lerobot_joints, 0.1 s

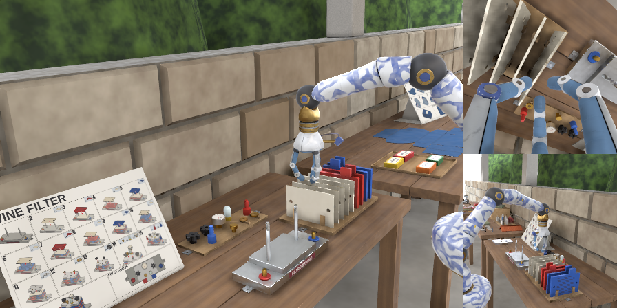R joints -28 36 -18 75 11 70 -80, 576 159 167, 0 -1 -100, -1 100 -1, 26, tips 0 -21 146, 18 10 146, -18 10 146. Torso joints 482. Base. Camera -88 1308 630, 62 -73 -28, -77 -64 -5
{"j1.pos": -28.4, "j2.pos": 36.2, "j3.pos": -17.8, "j4.pos": 75.0, "j5.pos": 10.7, "j6.pos": 70.4, "j7.pos": -80.2, "grip.pos": 18, "thumb_x.pos": 0.0, "thumb_y.pos": -21.2, "thumb_z.pos": 146.5, "index_x.pos": 17.7, "index_y.pos": 10.4, "index_z.pos": 146.3, "middle_x.pos": -18.2, "middle_y.pos": 10.3, "middle_z.pos": 146.2, "t1.pos": 481.6, "forward.pos": 0.0, "left.pos": 0.0, "turn_left.pos": 0.0}

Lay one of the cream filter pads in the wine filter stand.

{"j1.pos": -28.3, "j2.pos": 36.9, "j3.pos": -17.6, "j4.pos": 75.7, "j5.pos": 10.8, "j6.pos": 69.0, "j7.pos": -80.3, "grip.pos": 18, "thumb_x.pos": 0.0, "thumb_y.pos": -21.1, "thumb_z.pos": 146.4, "index_x.pos": 17.7, "index_y.pos": 10.9, "index_z.pos": 146.1, "middle_x.pos": -18.1, "middle_y.pos": 10.0, "middle_z.pos": 146.1, "t1.pos": 481.5, "forward.pos": 0.0, "left.pos": 0.1, "turn_left.pos": 0.0}
